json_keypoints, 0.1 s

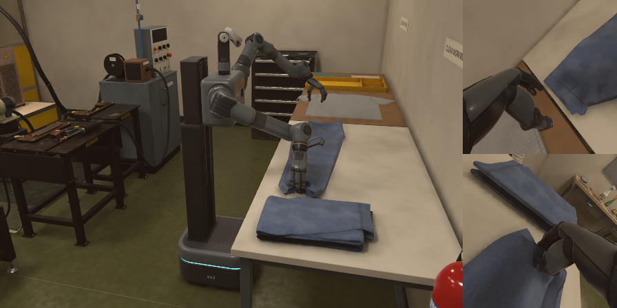R 499 -464 859, 1 2 -100, -1 -100 -2, 8, tips 17 35 123, 25 59 124, 6 61 124, -13 56 121. L 494 541 966, 0 0 -100, -98 18 0, 62, tips 16 -7 124, 27 -86 125, 6 -86 124, -16 -86 121. Base. Camera 600 -1950 1590, -24 90 -37, 97 25 -2
{"right": {"points": [497.9, -466.4, 978.5, 498.9, -450.6, 858.8, 498.7, -478.4, 858.3], "thumb": [17.3, 35.5, 122.7], "index": [24.6, 58.7, 124.0], "middle": [5.6, 60.9, 124.1], "ring": [-13.4, 55.9, 120.9]}, "left": {"points": [493.7, 540.7, 1086.2, 453.7, 548.2, 966.1, 534.3, 533.0, 966.3], "thumb": [16.4, -7.3, 123.7], "index": [27.1, -85.9, 124.8], "middle": [5.6, -85.9, 124.4], "ring": [-16.1, -86.0, 121.0]}, "base": [0.0, 0.0, 0.000]}

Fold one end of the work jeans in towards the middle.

{"right": {"points": [498.3, -464.1, 989.4, 499.3, -452.3, 869.6, 499.2, -472.2, 869.3], "thumb": [18.1, 43.4, 120.6], "index": [24.6, 54.0, 122.1], "middle": [5.6, 58.1, 123.1], "ring": [-13.6, 55.1, 120.7]}, "left": {"points": [493.7, 540.6, 1086.2, 453.5, 548.2, 966.1, 534.5, 532.9, 966.3], "thumb": [16.5, -6.9, 123.7], "index": [27.6, -86.0, 124.8], "middle": [5.6, -86.1, 124.4], "ring": [-16.6, -86.2, 121.0]}}
